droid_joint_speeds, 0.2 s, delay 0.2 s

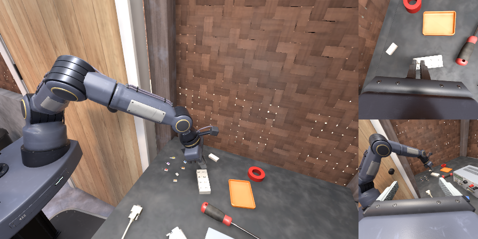R joints 26 11 -4 118 64 81 58, 401 -185 297, 33 94 -13, 90 -35 -24, 110. L joints -28 67 -59 72 41 38 158, 672 252 74, 38 13 -92, 9 -99 -10, 9. Torso joints 503. Camera 710 -239 595, -22 80 -55, 96 26 0

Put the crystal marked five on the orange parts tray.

[0.00, 0.00, 0.00, 0.00, 0.00, 0.00, 0.00, 0.00, 0.05, 0.01, 0.17, -0.17, -0.40, -0.15, -0.98, 0.92, 0.000]
